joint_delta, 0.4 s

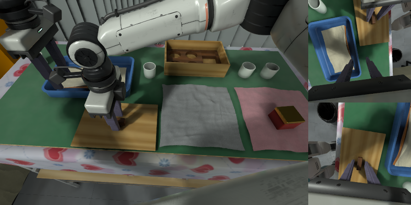R joints 100 4 -105 92 100 -76 11, 400 45 45, 0 0 -100, 96 -27 0, 40. L joints 98 33 -91 80 96 -95 -58, 534 188 128, -1 1 -100, -96 27 1, 49. Torso joints 396. Base. Head -12 53. Camera 142 -16 458, 58 -13 -80, -22 -98 0

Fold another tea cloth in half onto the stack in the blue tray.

R529507535500530462493505 B500500500
